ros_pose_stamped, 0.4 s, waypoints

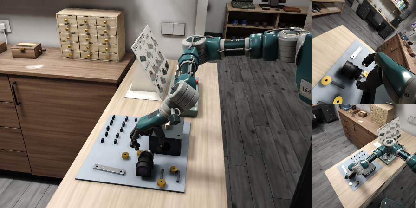R 593 -160 92, 1 0 -100, 87 -49 1, 56, tips 15 11 124, 24 82 125, 6 83 125, -10 41 66, -22 39 60. Base. Camera 865 575 695, -33 -81 -49, -93 36 2
pose: {position: {x: 0.5929, y: -0.1598, z: 0.0924}, orientation: {x: 0.862, y: 0.507, z: 0.005, w: 0.001}}
gripper: {position: 0.0564}
thumb: {thumb_x: 0.0149, thumb_y: 0.0111, thumb_z: 0.1239}
index: {index_x: 0.0236, index_y: 0.0823, index_z: 0.1250}
middle: {middle_x: 0.0063, middle_y: 0.0826, middle_z: 0.1252}
ring: {ring_x: -0.0096, ring_y: 0.0405, ring_z: 0.0657}
little: {little_x: -0.0216, little_y: 0.0392, little_z: 0.0597}
base: {forward: 0.0000, left: 0.0000, turn_left: 0.000}

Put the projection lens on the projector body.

pose: {position: {x: 0.5983, y: -0.1607, z: 0.0494}, orientation: {x: 0.864, y: 0.503, z: 0.005, w: 0.000}}
thumb: {thumb_x: 0.0149, thumb_y: 0.0112, thumb_z: 0.1239}
index: {index_x: 0.0236, index_y: 0.0825, index_z: 0.1250}
middle: {middle_x: 0.0063, middle_y: 0.0827, middle_z: 0.1251}
ring: {ring_x: -0.0097, ring_y: 0.0403, ring_z: 0.0658}
little: {little_x: -0.0215, little_y: 0.0392, little_z: 0.0598}
base: {forward: 0.0000, left: 0.0001, turn_left: 0.000}
